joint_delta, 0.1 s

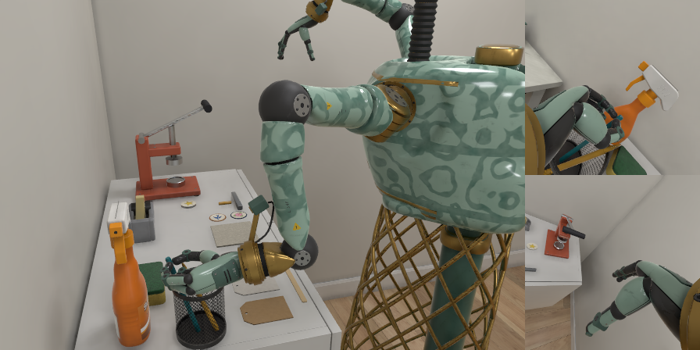R joints 152 43 61 92 108 79 -137, 418 -185 375, 0 0 -100, 100 0 0, 81, tips 13 -10 103, 18 89 104, 3 90 105. L joints 128 63 -47 111 -37 88 101, 287 514 127, 99 -2 -14, 1 -98 18, 0, tips 14 -29 91, 16 -43 93, 6 -37 58. Torso joints 685. Camera -107 905 482, 47 -81 -36, -86 -50 0

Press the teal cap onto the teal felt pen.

L499503502498498501499501t500500499i500500499m500500500
